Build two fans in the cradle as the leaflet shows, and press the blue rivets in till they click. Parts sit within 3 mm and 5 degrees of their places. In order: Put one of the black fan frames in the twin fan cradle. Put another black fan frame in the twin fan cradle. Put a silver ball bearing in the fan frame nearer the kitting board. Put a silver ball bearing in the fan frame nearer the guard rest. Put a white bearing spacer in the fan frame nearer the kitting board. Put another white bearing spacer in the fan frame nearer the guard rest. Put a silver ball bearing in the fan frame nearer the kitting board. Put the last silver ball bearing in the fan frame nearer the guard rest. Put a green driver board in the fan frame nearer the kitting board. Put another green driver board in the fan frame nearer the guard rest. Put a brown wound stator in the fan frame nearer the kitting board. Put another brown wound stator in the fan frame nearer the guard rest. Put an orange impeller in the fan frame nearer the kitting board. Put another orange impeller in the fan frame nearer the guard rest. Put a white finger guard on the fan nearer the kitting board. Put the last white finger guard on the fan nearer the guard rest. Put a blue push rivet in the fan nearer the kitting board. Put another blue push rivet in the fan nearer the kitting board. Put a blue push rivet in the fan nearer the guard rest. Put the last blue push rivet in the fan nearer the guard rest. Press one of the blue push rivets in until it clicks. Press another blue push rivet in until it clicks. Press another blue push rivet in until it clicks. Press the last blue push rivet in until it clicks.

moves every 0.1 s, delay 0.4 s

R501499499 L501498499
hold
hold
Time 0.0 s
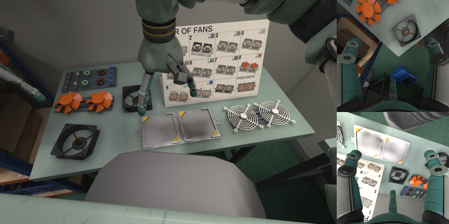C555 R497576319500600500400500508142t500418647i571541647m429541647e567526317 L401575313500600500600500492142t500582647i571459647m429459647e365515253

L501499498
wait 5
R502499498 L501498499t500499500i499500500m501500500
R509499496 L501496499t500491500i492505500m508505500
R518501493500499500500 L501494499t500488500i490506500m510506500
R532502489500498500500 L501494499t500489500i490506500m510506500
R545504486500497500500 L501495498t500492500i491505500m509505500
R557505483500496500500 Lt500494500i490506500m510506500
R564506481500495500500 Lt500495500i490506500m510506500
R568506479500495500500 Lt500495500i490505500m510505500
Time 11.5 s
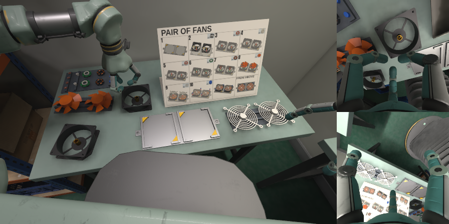C555 R595587291500600500401500484142t500418647i571541647m429541647e646542243 L462611355499600499596501527025t500521633i518490632m482490632e404544318

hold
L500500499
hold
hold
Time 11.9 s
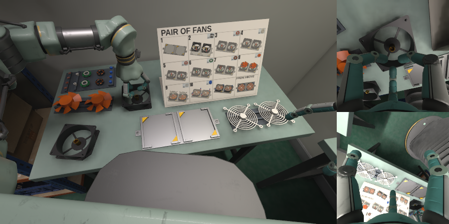C555 R595587291500600500401500484142t500418647i571541647m429541647e646542243 L467621358500600500596500527025t500521633i518490632m482490632e408549321

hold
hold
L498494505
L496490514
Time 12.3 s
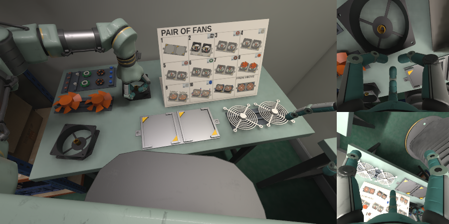C555 R595587291500600500401500484142t500418647i571541647m429541647e646542243 L467621359500600500596500527025t500521633i518490632m482490632e408550321

L494489530
L492491544
L491495553
L491499555
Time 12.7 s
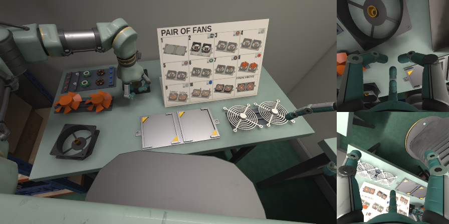C555 R595587291500600500401500484142t500418647i571541647m429541647e646542243 L467620361500600500596500527025t500521633i518490632m482490632e409549321

L492504545
L494508532
L496508518
hold
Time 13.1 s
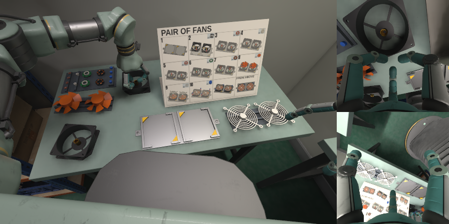C555 R595587291500600500401500484142t500418647i571541647m429541647e646542243 L464619376500600499596500527025t500521633i518490632m482490632e416548324

L498501502
hold
hold
hold
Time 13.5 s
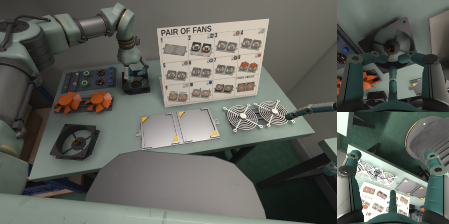C555 R595587290500600500401500484142t500418647i571541647m429541647e646542243 L463621383500600500596500527025t500521633i518490632m482490632e422550326

hold
hold
L498499499
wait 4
L500505500
L500511501
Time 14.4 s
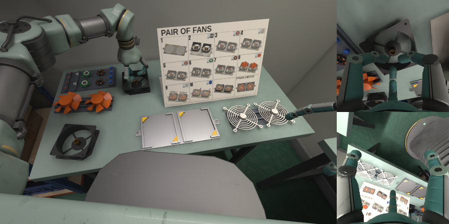C555 R595587290500600500401500484142t500418647i571541647m429541647e646542243 L463621383500600500596500527025t500521633i518490632m482490632e422550326

L500518501
L500521500
L499521500
L499520499
L499516499
L499512499
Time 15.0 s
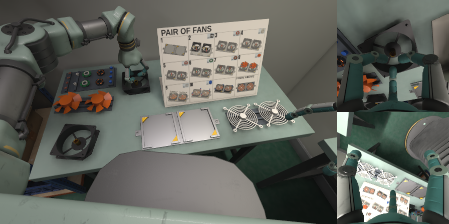C555 R595587290500600500401500484142t500418647i571541647m429541647e646542243 L463625383500600500596500527025t500521633i518490632m482490632e423553326

hold
hold
hold
hold
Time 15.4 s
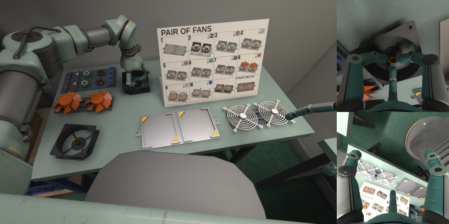C555 R595587290500600500401500484142t500418647i571541647m429541647e646542243 L463632384500600500596500527025t500521633i518490632m482490632e424556326

Lt500494500i496502500m504502500
hold
Li496502500m504502500
Lt500496500i496502500m504502500
L499499499t500501500i496502500m504502500
